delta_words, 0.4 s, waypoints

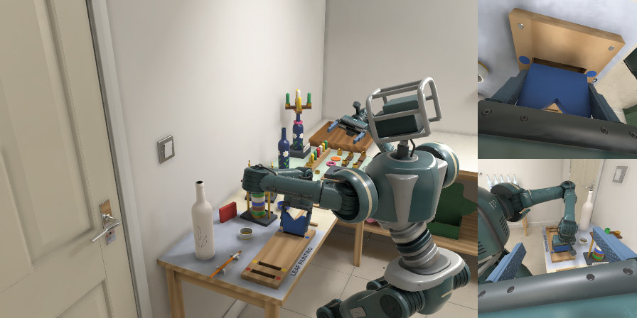R 410 617 1706, -64 16 -76, -77 -23 60, 110. L 183 912 1478, -22 89 -39, 87 -1 -49, 90. Base. Camera 1708, -1 38 92, 100 4 0

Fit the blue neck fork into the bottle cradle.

L left 1 down 5 away 1 close 10 B500500500
